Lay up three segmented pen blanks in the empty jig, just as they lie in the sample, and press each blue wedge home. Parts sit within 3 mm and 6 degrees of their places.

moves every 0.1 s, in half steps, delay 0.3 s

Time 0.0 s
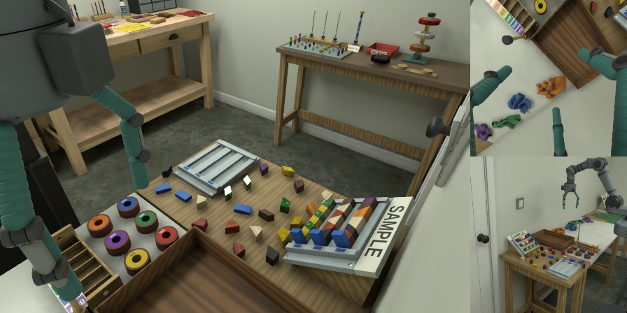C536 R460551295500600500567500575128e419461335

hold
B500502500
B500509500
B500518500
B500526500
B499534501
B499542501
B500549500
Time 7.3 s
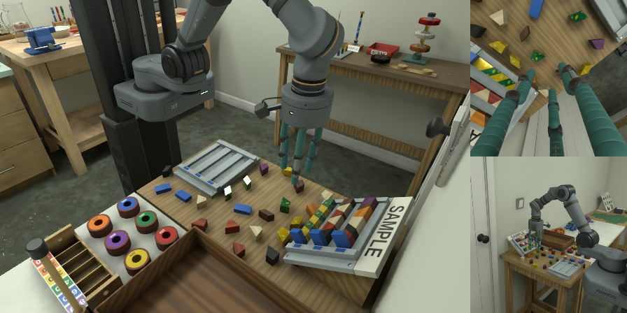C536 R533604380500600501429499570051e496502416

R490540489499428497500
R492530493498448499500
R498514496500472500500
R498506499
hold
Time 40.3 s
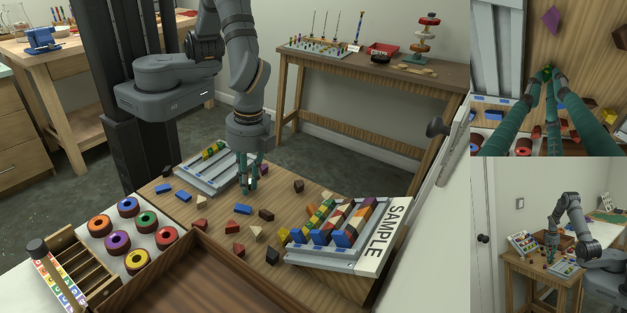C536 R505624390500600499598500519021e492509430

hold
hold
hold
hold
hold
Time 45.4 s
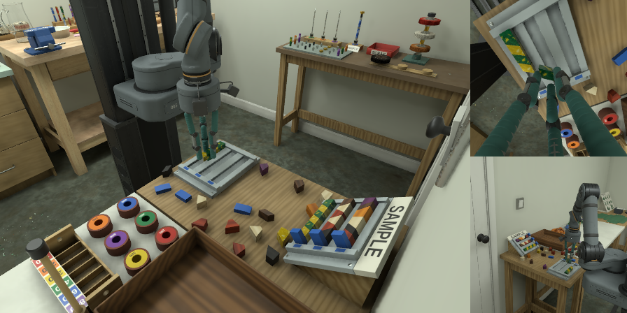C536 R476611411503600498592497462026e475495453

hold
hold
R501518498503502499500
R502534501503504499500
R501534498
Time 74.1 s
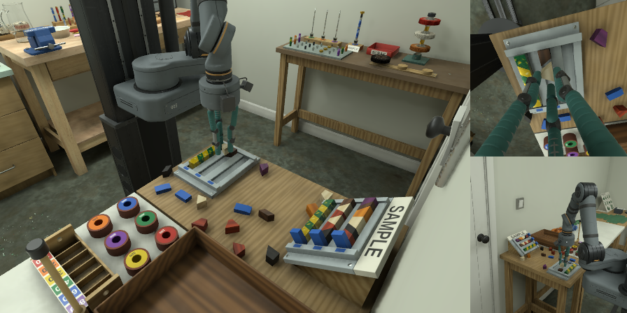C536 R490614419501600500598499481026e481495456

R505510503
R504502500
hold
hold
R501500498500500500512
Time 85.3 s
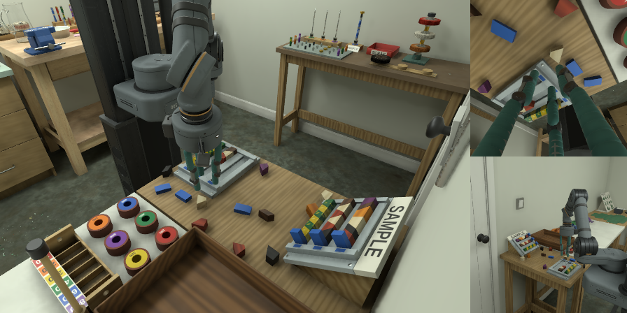C536 R479614384499598518432513427038e478506420

hold
hold
hold
R499516502
R499530502499498502500
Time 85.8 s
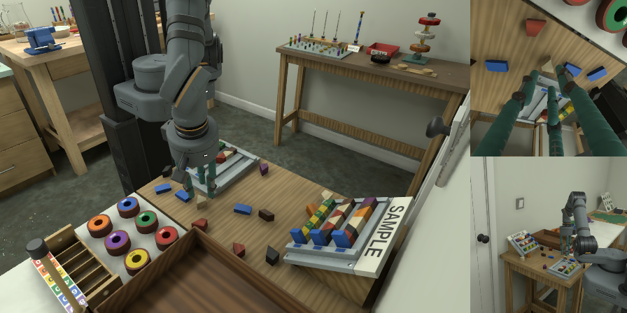C536 R477616379499598521412510453038e477511413

R502530501
R500520500
R498510499
hold
hold
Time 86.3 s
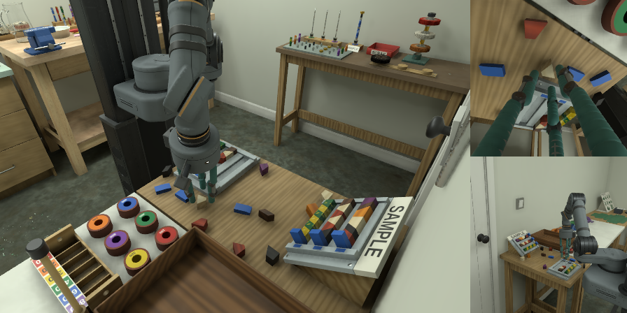C536 R477622380498598521413509452038e477513411

hold
R500500500500500500485
hold
hold
hold
hold
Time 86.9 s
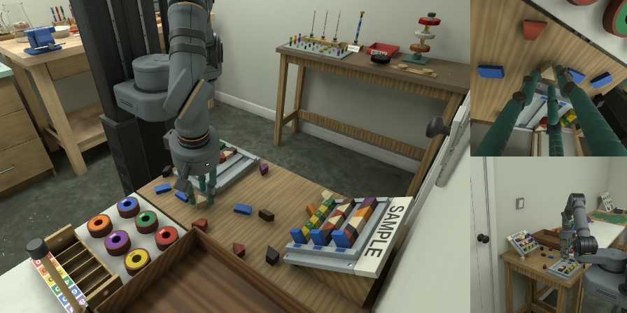C536 R477623380498598521413509452034e477514411

hold
R500492500500500500495
R500478500
R499466502
R499458502
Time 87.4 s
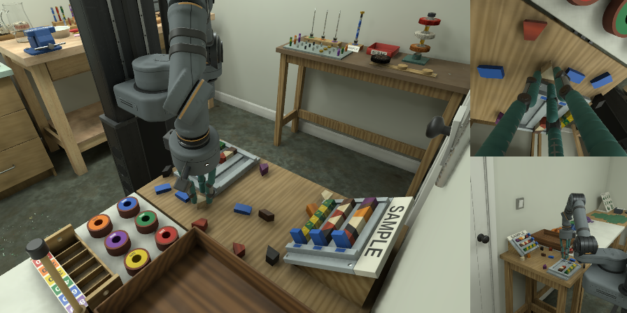C536 R477622380498598521413509452026e477514411

R501462505498490499500
R504476512498472496500
R504486524494448494500e508482542
R505488534491426492500e509476559
R508488542490414494500e512472566
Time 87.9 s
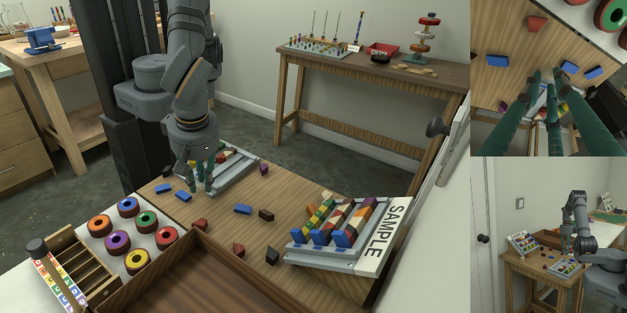C536 R477613380498598519416509446026e477509415

R509492540491412495500
R509494540492410498500
R509496540492410498500
R508496542493410500500
R506498541495410504500
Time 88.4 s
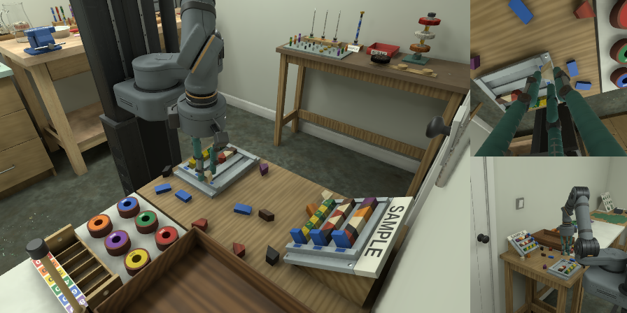C536 R479610390494600507475506403026e479502430

R509500540496408507500
R509504540497408510500
R506504541496410511500
R507506539497412512500
R506508536499422513500
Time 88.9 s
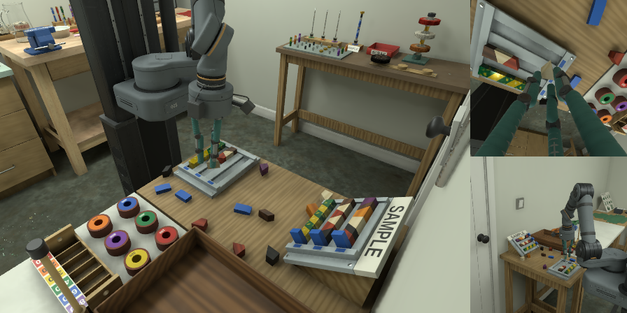C536 R481610401491599494558500419026e481496447

R507510527500440512500
R504508516500462507500
R501504505501484503500
hold
hold
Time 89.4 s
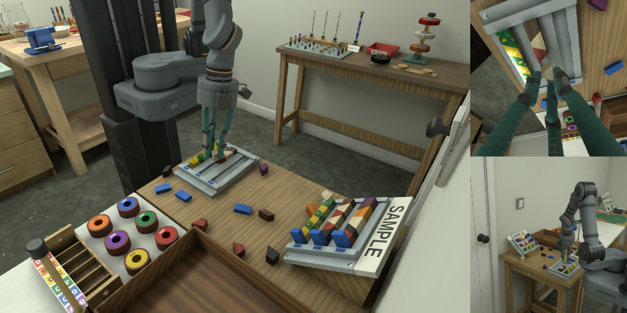C536 R483612410488598484596507473026e482493458

hold
R500516500
R502532501502502501500
R502534501
R500524500
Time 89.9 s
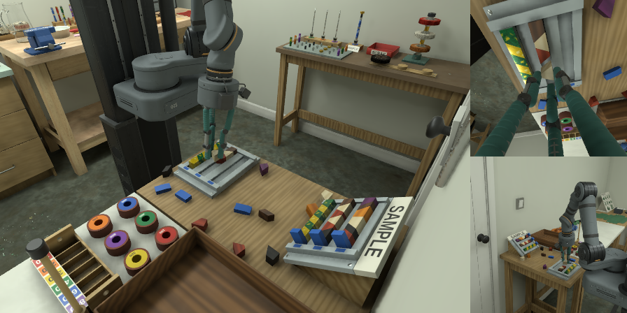C536 R483613411488598484598508480026e482493458

R501514503
R503506507
hold
hold
R500500500
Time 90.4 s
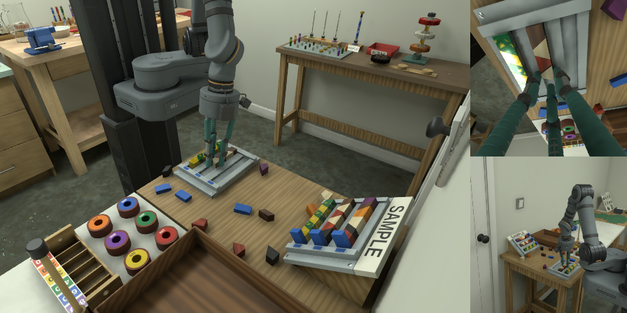C536 R484619412488598485597509480026e483497453

hold
R500500500500500500512
hold
hold
hold
R500498500
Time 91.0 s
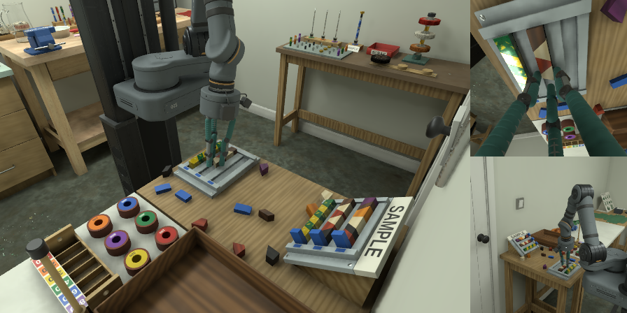C536 R484619412488598485597509479028e484497453

R500490500
R500482500
R500476500
R502472497
R507476476500492500500
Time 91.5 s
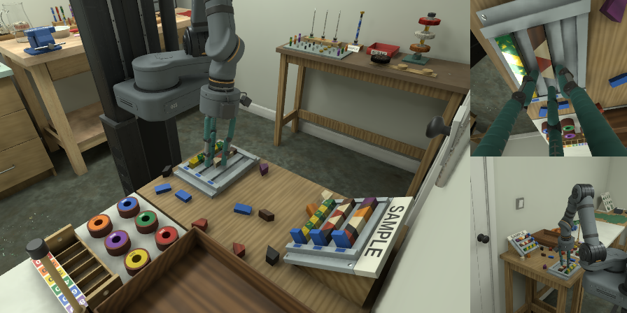C536 R484618412488598485597509480038e483496454

R511482451500482500500e500504484
R517486421503472499500
R520484400504464498500
R524486391501460498500
R525488389501460498500
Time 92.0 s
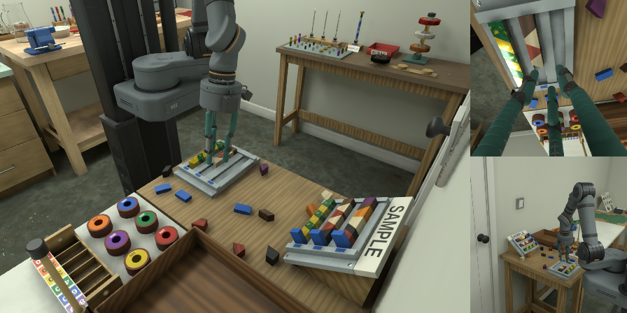C536 R486612405489598484599509489038e483494455

R525490389499460497500
R525492389498460499500
R524496391497460498500
R525498389497458498500
R523500388497458498500
